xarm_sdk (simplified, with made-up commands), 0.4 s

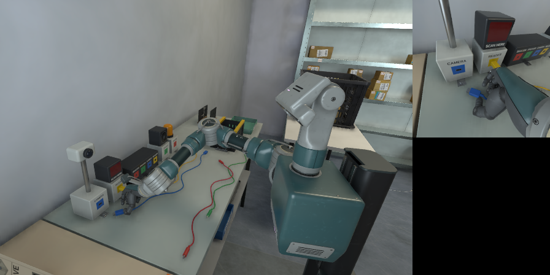R 641 -86 18, 38 30 -87, 62 -79 0, 18, tips 17 24 107, 17 70 108, 6 43 74, -10 40 66, -22 39 60. Base. Camera 252 550 630, 12 -91 -39, -99 -15 5
arm.set_servo_cartesian([641.4, -86.3, 17.5, -179.9, -29.3, 38.2])
arm.set_gripper_position(162)
arm.move_thumb(16.6, 23.5, 106.5)
arm.move_index(16.8, 70.5, 107.9)
arm.move_middle(6.2, 43.3, 74.4)
arm.move_ring(-10.2, 40.1, 65.9)
arm.move_little(-21.6, 39.0, 59.5)
base.move(0.0, 0.0, 0.0)

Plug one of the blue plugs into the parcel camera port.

arm.set_servo_cartesian([644.9, -84.7, 11.2, -179.9, -29.3, 38.2])
arm.set_gripper_position(120)
arm.move_thumb(17.1, 28.0, 105.0)
arm.move_index(17.5, 65.4, 105.9)
arm.move_middle(6.2, 43.3, 73.4)
arm.move_ring(-10.3, 40.1, 64.9)
arm.move_little(-20.7, 39.2, 58.8)
base.move(-0.1, 0.0, 0.0)
